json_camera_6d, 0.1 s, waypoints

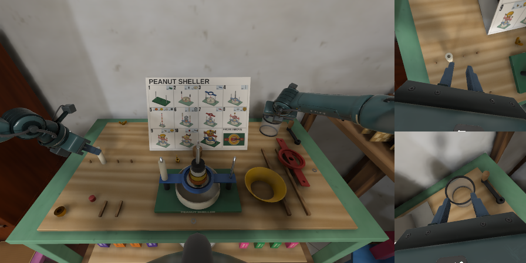R 335 -63 735, 24 17 96, 94 22 -27, 48. L -357 62 580, 21 39 90, 90 28 -33, 29. Base. Head 0 40. Camera 548, 0 -77 -64
{"right": {"position": [0.335, -0.063, 0.735], "rotation": [0.261, -0.960, 0.104, 0.936, 0.225, -0.272], "gripper": 0.048}, "left": {"position": [-0.357, 0.062, 0.580], "rotation": [0.379, -0.878, 0.292, 0.902, 0.280, -0.328], "gripper": 0.029}, "base": [0.000, 0.000, 0.000], "head": [0.001, 0.698]}

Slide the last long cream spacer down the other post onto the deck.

{"right": {"position": [0.335, -0.062, 0.735], "rotation": [0.261, -0.960, 0.104, 0.936, 0.225, -0.272], "gripper": 0.048}, "left": {"position": [-0.385, 0.059, 0.593], "rotation": [0.324, -0.899, 0.294, 0.928, 0.241, -0.285], "gripper": 0.029}, "base": [0.000, 0.000, 0.000], "head": [0.016, 0.706]}
